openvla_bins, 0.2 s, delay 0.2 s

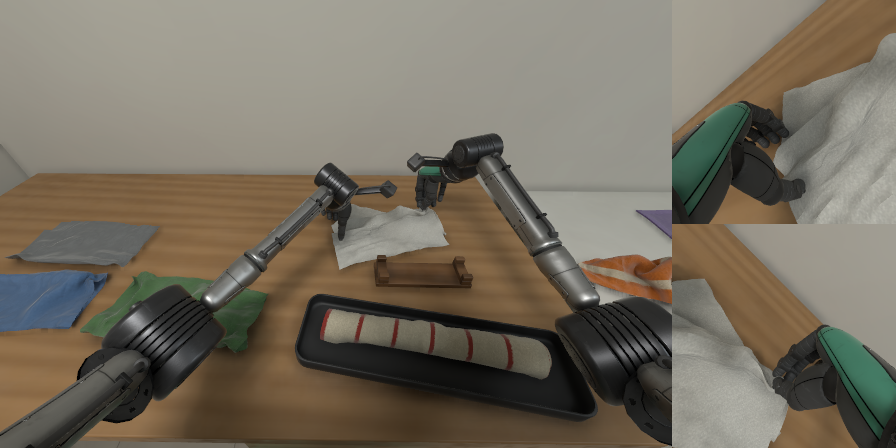R 220 -48 682, 0 76 65, -13 -65 75, 0, tips 16 43 123, 21 55 126, 4 53 125, -13 48 122, -27 50 109. L 11 4 694, 0 74 67, 4 67 -74, 56, tips 15 -11 125, 21 -82 126, 4 -82 126, -12 -83 122, -28 -85 109. Base. Head 0 35. Camera 1336, 0 -76 -65

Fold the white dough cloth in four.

128 128 128 128 128 128 1 128 128 128 128 128 128 128 128 128 128 128 128 128 128 128 128 130 130 128 128 128 148 128 128 128 128 128 128 128 128 128 128 128 128 128 128 128 128 128 128 128 128
